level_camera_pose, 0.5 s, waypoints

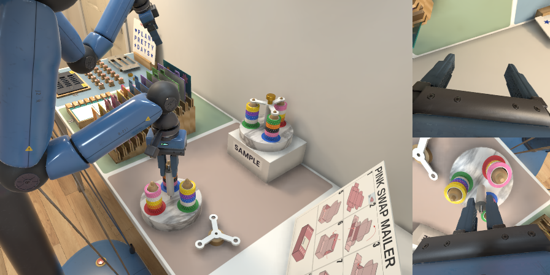R -94 567 635, 0 100 0, -100 0 9, 20. L -201 408 1288, 28 89 36, -26 -29 92, 94. Base. Camera 1573, 1 58 81, 100 -1 0
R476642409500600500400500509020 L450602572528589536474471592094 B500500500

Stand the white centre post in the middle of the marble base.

R477643409500600500400500509013
